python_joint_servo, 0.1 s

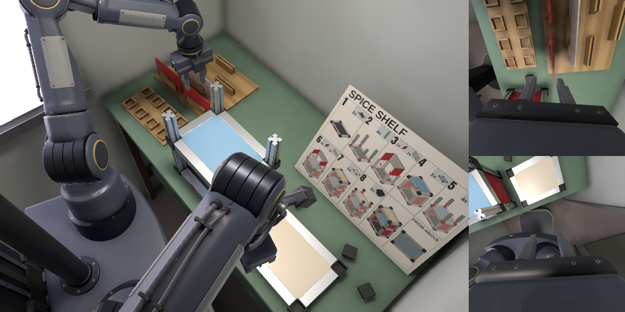R joints -55 -6 -23 103 -19 93 33, 303 -170 1145, 0 0 -100, 1 -100 0, 42. L joints 66 27 57 98 -45 69 105, 411 405 947, -1 0 -100, 99 16 -1, 42. Torso joints 496. Base. Camera 211 -342 1746, 22 49 -85, 92 -40 0
right.servo_j([-0.956, -0.097, -0.401, 1.805, -0.328, 1.615, 0.572])
right.gripper.move(0.042)
left.servo_j([1.147, 0.464, 0.999, 1.718, -0.789, 1.208, 1.834])
left.gripper.move(0.042)
torso.move(0.496)
base.move(0.000, 0.000, 0.000)

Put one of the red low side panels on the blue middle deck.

left.servo_j([1.101, 0.533, 0.910, 1.694, -0.846, 1.152, 1.953])
